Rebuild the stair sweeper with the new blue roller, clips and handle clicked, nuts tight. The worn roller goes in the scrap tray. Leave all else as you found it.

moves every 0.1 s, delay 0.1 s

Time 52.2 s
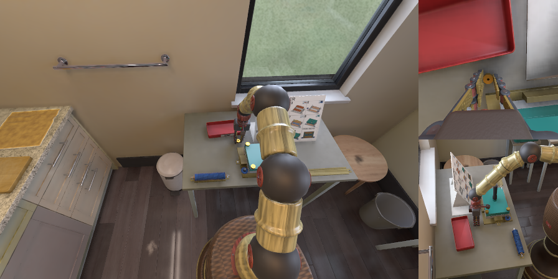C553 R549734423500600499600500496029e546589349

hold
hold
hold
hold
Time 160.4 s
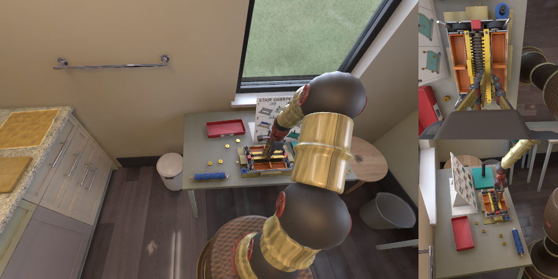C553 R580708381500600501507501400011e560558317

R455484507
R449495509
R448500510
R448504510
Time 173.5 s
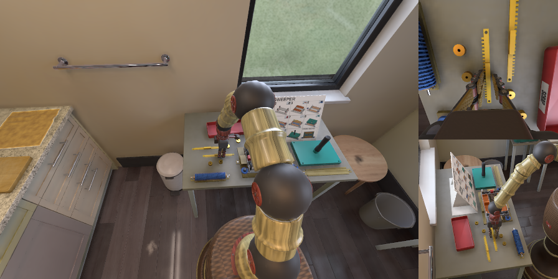C553 R519733397500600500494500600021e529578337

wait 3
R502498500
hold
hold
R501499499
hold
R501497499500500500513
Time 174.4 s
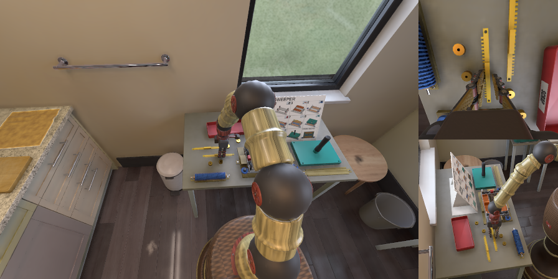C553 R520733398500600500494500600021e530578338

R500490499
R501482499
R508474497
R517468494
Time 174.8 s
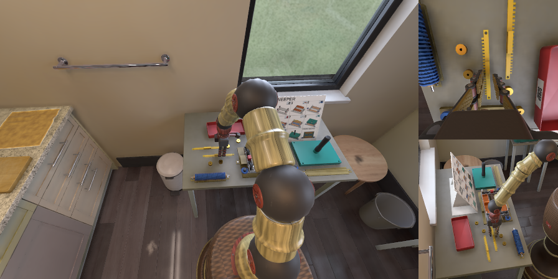C553 R521727397500600500494500600030e531573334

R528469490
R538475487
R544482485
R546486485
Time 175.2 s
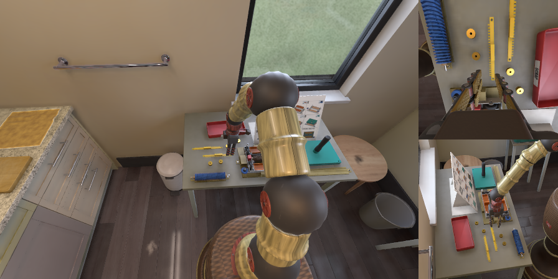C553 R535716393500600500494500600034e539564327

R545489485
R542490486
R535494487
R528499490500499499500
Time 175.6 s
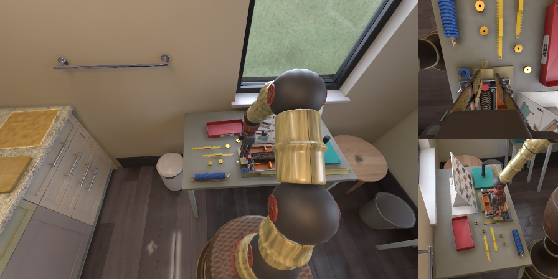C553 R553712387499600500494500600034e548560322

R517504493
R508505497
R502503499
hold
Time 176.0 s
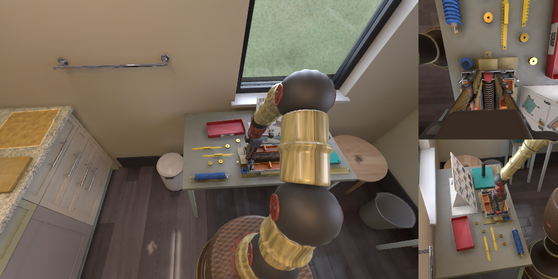C553 R558715386500600500493500600034e550561323

hold
hold
R500498499
hold
hold
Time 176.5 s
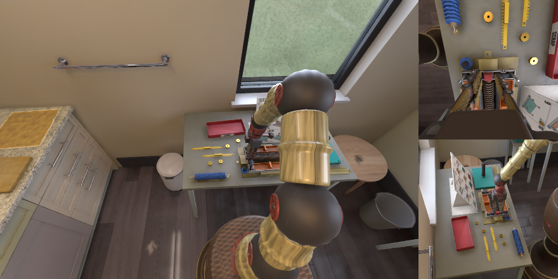C553 R558714386500600500493500600034e550561323

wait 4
R499499498
hold
R499498499
hold
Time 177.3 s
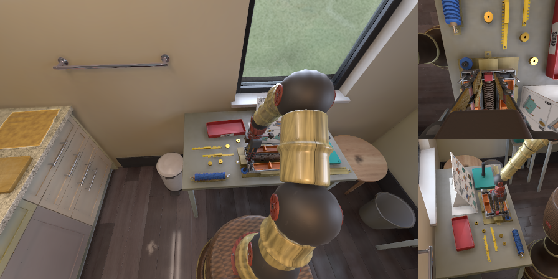C553 R557715385500600500493500600034e550561323

hold
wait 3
R500505498
R500512498500501500478
R500513498
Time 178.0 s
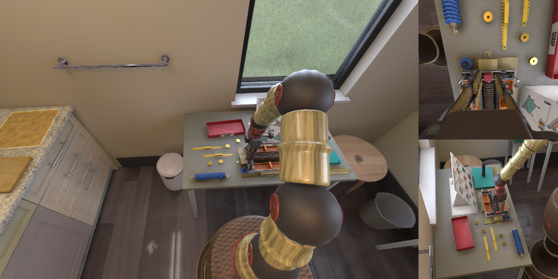C553 R557716386500600500493500600034e550563325

R500509500
R500504499
hold
hold
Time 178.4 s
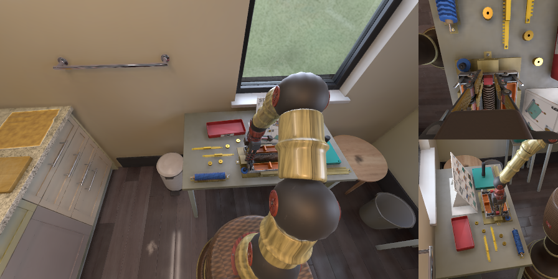C553 R558720385500600500494500600024e551564326

hold
hold
hold
R498497499
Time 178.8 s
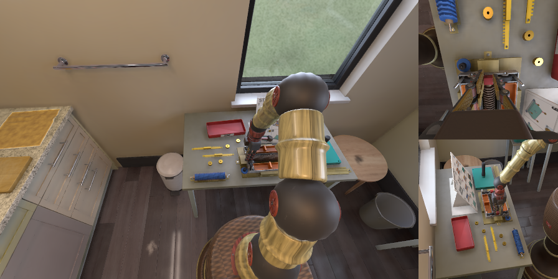C553 R558720385500600500494500600023e551564326

R497497499
R496496499
R496497499
R496496499
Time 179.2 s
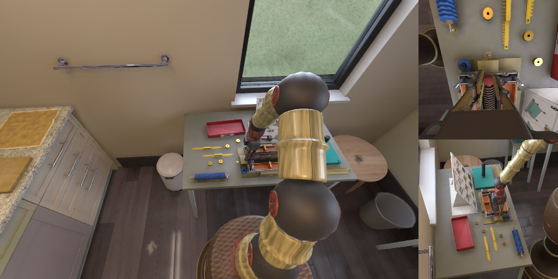C553 R557720385501600500494500600022e550564326

R496495499
hold
R497497498
hold
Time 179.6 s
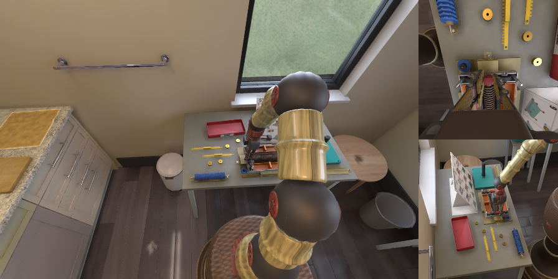C553 R556719385501600500494500600022e549564325

hold
R500497498500499501500
R502495499
R502489499
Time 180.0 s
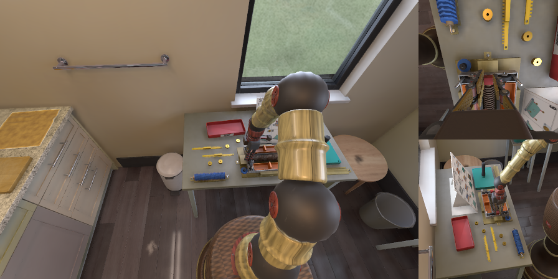C553 R557719385500600500493500600022e550563325

R501482499
R500476499
R498474498
R488474498
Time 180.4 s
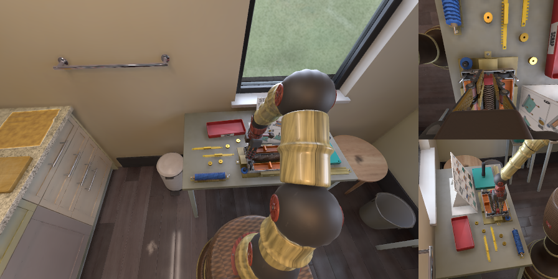C553 R557711385500600500493500600022e550558320

R477479497
R465496497
R457514497
R457527497
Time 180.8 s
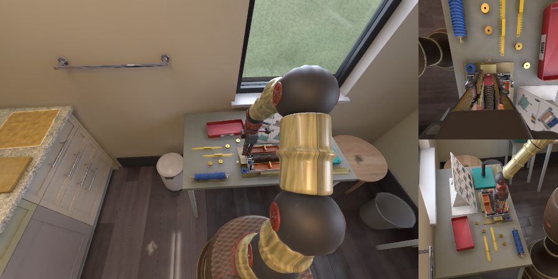C553 R546707385501600500493500600022e543557319

R462532497
R473532496
R483529497
R492523498501501501500
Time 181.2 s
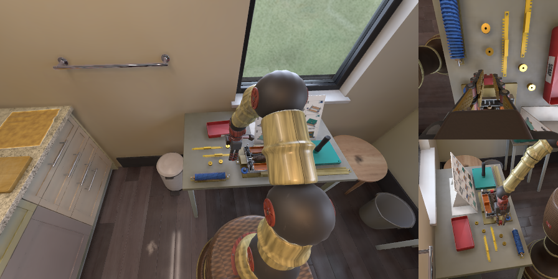C553 R532720383501600499493501600022e537565326

R497517499
R500511499
R501508499
hold
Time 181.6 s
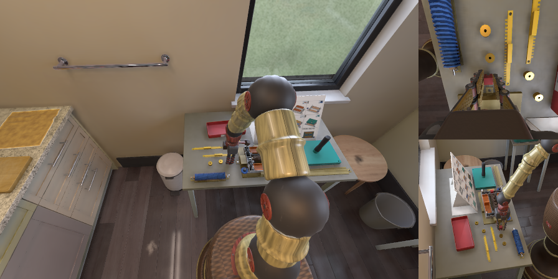C553 R530728383500600500494500600022e536568329

R500501499
hold
hold
R500499500
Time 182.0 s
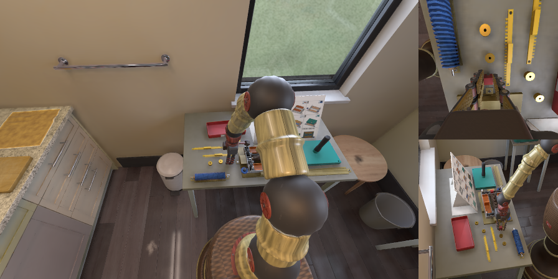C553 R530728384500600500494500600022e535569330

hold
hold
hold
hold
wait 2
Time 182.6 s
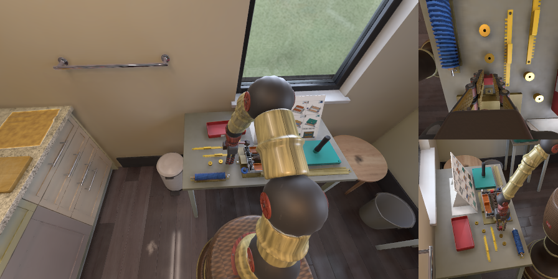C553 R530728384500600500494500600022e536569329

hold
hold
R500498499500500500511
hold
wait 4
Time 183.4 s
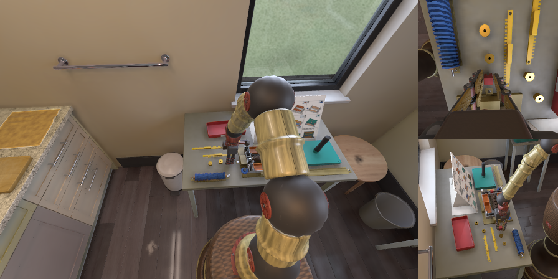C553 R530728384500600500494500600034e536569329

hold
hold
R501499499
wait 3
R501490499
R503481499
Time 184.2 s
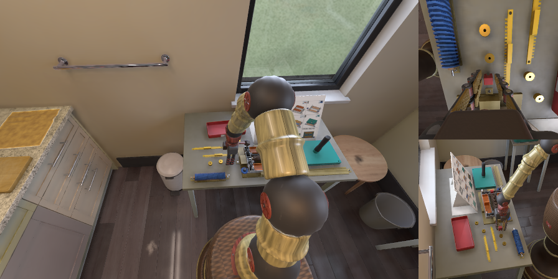C553 R530727383500600500494500600034e536568328

R512470499
R523465499
R538469502
R549480503
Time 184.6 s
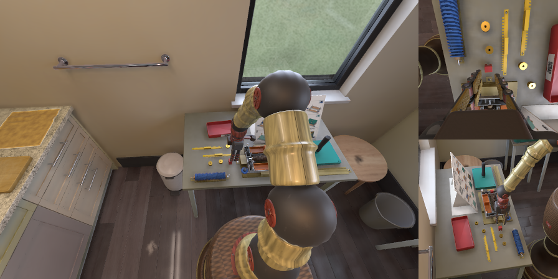C553 R540714384500600501494499600034e542560322

R555491503
R557496503
R557498503
R557497503
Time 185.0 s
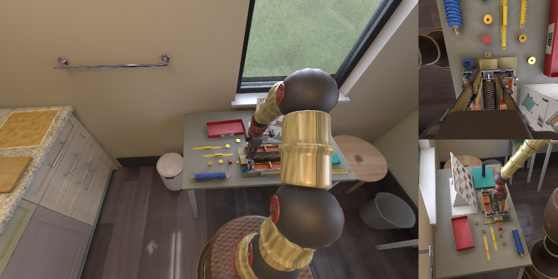C553 R563711386499600500494500600034e553560321

R557498502
R556499502
R556499503
R556498503
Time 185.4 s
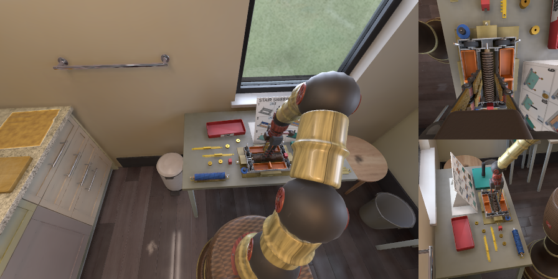C553 R587711387499600500494500600034e565562322

R555498502
R553499502500499499500
R546501502
R536504501
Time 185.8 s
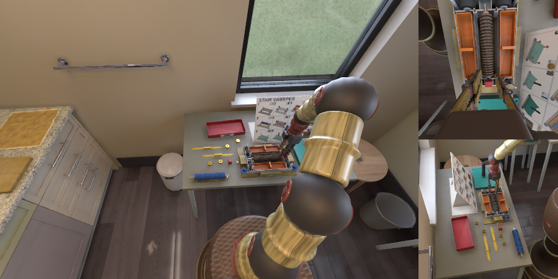C553 R609711389499600500493500600034e576567323

R522507500
R510507500
R503504500
hold
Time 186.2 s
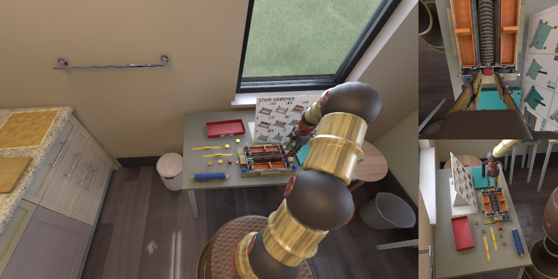C553 R616715389499600500493500600034e580570325

hold
hold
hold
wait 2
R499505498
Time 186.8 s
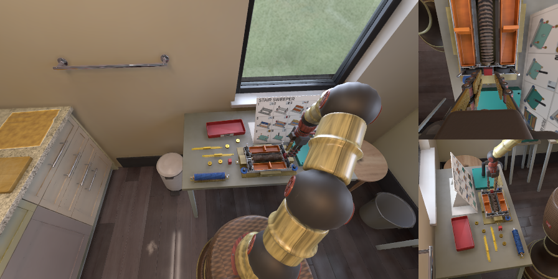C553 R616715389500600500493500600034e580570325

R499511498500501500479
R499513498
R499509499
R499504499
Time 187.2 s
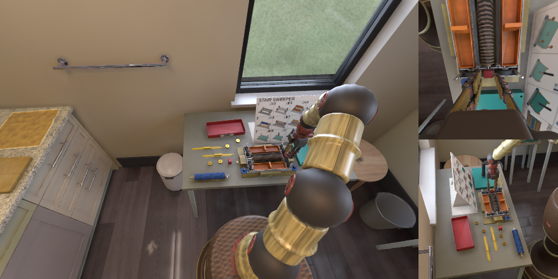C553 R616720389500600500494500600031e581573327

hold
hold
hold
hold
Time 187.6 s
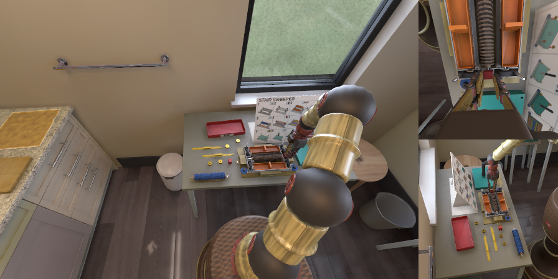C553 R616720389500600500494500600023e581573327

R500489499
R499481499
R499473499
R498470498
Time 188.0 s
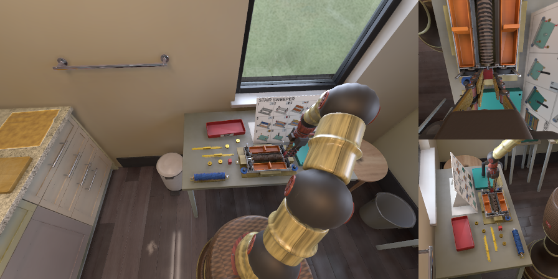C553 R616714389500600500494500600022e579569324

R495463500
R489458504
R475462510
R461472515
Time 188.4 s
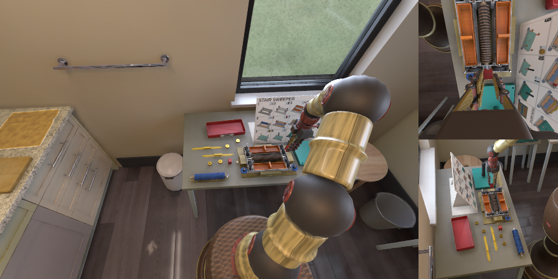C553 R610698392500600500494500600022e573561320

R452486520
R450496522
R452501525
R454501528
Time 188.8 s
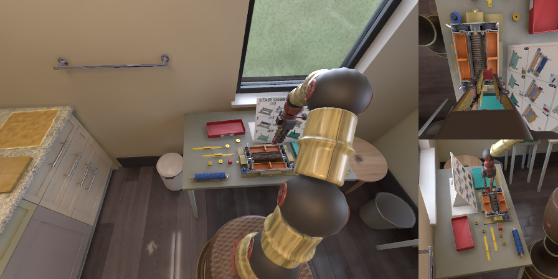C553 R590695401501600499494501600022e564560323

R456502532
R458503534
R461512534
R466523531
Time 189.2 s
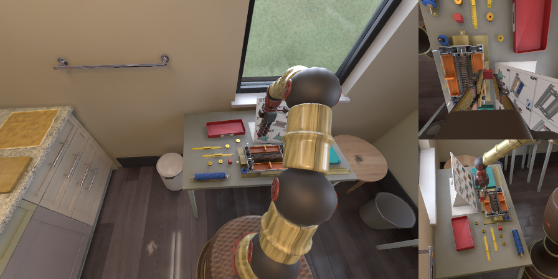C553 R572698416500600499494501600022e557566333

R475536523
R484544515
R492545507
R496540503
